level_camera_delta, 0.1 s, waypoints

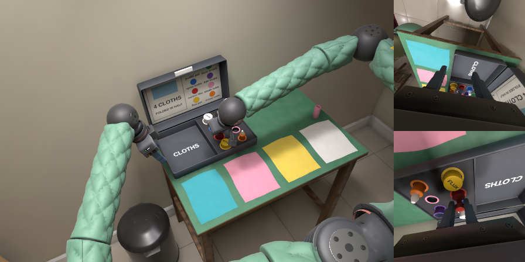R 7 884 809, -20 88 43, -91 0 -42, 21. L -199 804 654, 31 94 14, -41 0 91, 59. Camera 959, -7 73 68, 100 9 0

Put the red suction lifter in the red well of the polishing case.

R500508500500500500496 L500500500500500500500
